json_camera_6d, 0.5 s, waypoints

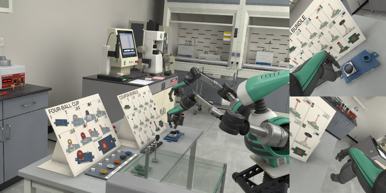R 207 26 2105, -8 98 20, -87 -17 47, 51, tips 15 14 125, 24 79 126, 7 80 126, -10 40 66, -21 39 60. L 164 169 1836, -8 98 20, 91 15 -38, 0, tips 15 -36 125, 16 -59 126, 7 -44 65, -10 -43 57, -22 -41 52. Base. Camera 612, 7 -98 -20
{"right": {"position": [0.207, 0.026, 2.105], "rotation": [-0.494, 0.134, -0.859, -0.865, -0.171, 0.471], "gripper": 0.051, "thumb": [0.015, 0.014, 0.125], "index": [0.024, 0.079, 0.126], "middle": [0.007, 0.080, 0.126], "ring": [-0.010, 0.040, 0.066], "little": [-0.021, 0.039, 0.060]}, "left": {"position": [0.164, 0.169, 1.836], "rotation": [0.397, -0.154, 0.905, 0.915, 0.151, -0.375], "gripper": 0.000, "thumb": [0.015, -0.036, 0.125], "index": [0.016, -0.059, 0.126], "middle": [0.007, -0.044, 0.065], "ring": [-0.010, -0.043, 0.057], "little": [-0.022, -0.041, 0.052]}, "base": [0.000, 0.000, 0.000]}

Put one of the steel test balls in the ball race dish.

{"right": {"position": [0.206, 0.026, 2.106], "rotation": [-0.494, 0.134, -0.859, -0.865, -0.171, 0.471], "gripper": 0.051, "thumb": [0.015, 0.013, 0.125], "index": [0.024, 0.079, 0.126], "middle": [0.007, 0.080, 0.125], "ring": [-0.010, 0.039, 0.064], "little": [-0.021, 0.039, 0.060]}, "left": {"position": [0.163, 0.173, 1.841], "rotation": [0.396, -0.154, 0.905, 0.915, 0.150, -0.375], "gripper": 0.000, "thumb": [0.016, -0.044, 0.122], "index": [0.017, -0.053, 0.123], "middle": [0.007, -0.044, 0.066], "ring": [-0.010, -0.043, 0.057], "little": [-0.021, -0.040, 0.053]}, "base": [0.000, 0.000, 0.000]}
